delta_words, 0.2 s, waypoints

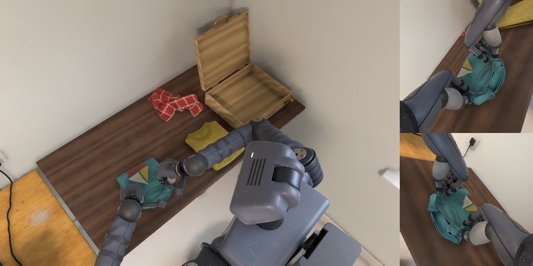R -89 1217 604, -4 100 2, -93 -4 36, 1, tips 16 35 125, 22 51 126, 3 50 124, -12 48 121, -28 49 109. L -185 1216 525, 0 100 5, 16 5 -98, 0, tips 16 -40 125, 21 -56 127, 3 -54 125, -13 -47 122, -28 -49 109. Base. Camera 1266, 3 82 57, 100 -4 0

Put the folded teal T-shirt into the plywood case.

R up 4 tipaway 0 close 1t505541478i497475487m502491495r500500500l500500500 L up 4t505460477i498525488m502511495r500500500l500500500 B500500500
